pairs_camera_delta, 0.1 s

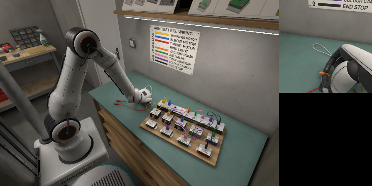R 1 55 1116, -21 44 87, 81 -43 41, 0, tips 24 52 155, 26 78 157, 10 64 90, -14 61 80, -31 59 73. Base. Camera 731, -7 -80 -60

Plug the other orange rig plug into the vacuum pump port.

position x=-3 y=+5 z=+6 rotation rx=+0.9 ry=+3.0 rz=+2.6 thumb thumb_x=+0 thumb_y=+3 thumb_z=-2 index index_x=+0 index_y=-3 index_z=-2 middle middle_x=+0 middle_y=+0 middle_z=+1 ring ring_x=+0 ring_y=-1 ring_z=+1 little little_x=+0 little_y=+0 little_z=+1 | base forward=+0 left=+0 turn_left=+0.0
